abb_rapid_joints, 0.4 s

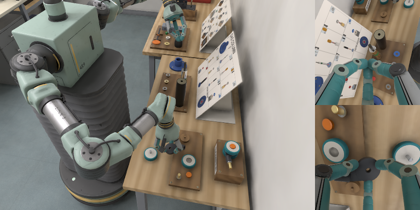R joints 75 34 -86 105 101 -104 -52, 509 -142 66, 16 1 -99, -90 42 -14, 37, tips 0 -27 145, 22 12 145, -23 15 145. L joints 64 81 -40 130 -104 82 -104, 420 287 311, 47 -47 -74, -66 -75 6, 0, tips 0 8 146, 6 -3 147, -7 -3 146. Torso joints 328. Base. Camera 606 -632 836, -21 66 -72, 95 31 1
T_ROB_R: MoveAbsJ [74.9,34.2,-85.5,105.1,100.9,-103.5,-51.8], vmax, fine, tool0;
T_ROB_R: g_MoveTo 37.2;
T_ROB_R: Set_thumb [0.0,-27.0,145.4];
T_ROB_R: Set_index [22.0,12.0,145.4];
T_ROB_R: Set_middle [-23.3,15.1,145.4];
T_ROB_L: MoveAbsJ [64.2,81.4,-39.6,130.2,-103.6,82.3,-103.9], vmax, fine, tool0;
T_ROB_L: g_MoveTo 0.0;
T_ROB_L: Set_thumb [0.0,8.3,146.2];
T_ROB_L: Set_index [6.0,-3.3,147.0];
T_ROB_L: Set_middle [-7.1,-2.9,146.5];
Set_torso [328.1];
Set_base [0.0,0.0,0.0];

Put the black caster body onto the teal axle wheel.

T_ROB_R: MoveAbsJ [80.9,11.2,-91.3,70.5,121.3,-115.3,-57.6], vmax, fine, tool0;
T_ROB_R: g_MoveTo 22.0;
T_ROB_R: Set_thumb [0.0,-14.2,140.6];
T_ROB_R: Set_index [3.8,5.0,136.3];
T_ROB_R: Set_middle [-6.1,1.2,137.3];
T_ROB_L: MoveAbsJ [64.3,81.4,-39.5,130.4,-103.5,82.3,-103.8], vmax, fine, tool0;
T_ROB_L: Set_thumb [0.0,5.0,145.2];
T_ROB_L: Set_index [1.0,-0.1,144.5];
T_ROB_L: Set_middle [-2.7,0.0,144.3];
Set_base [0.1,0.1,0.0];
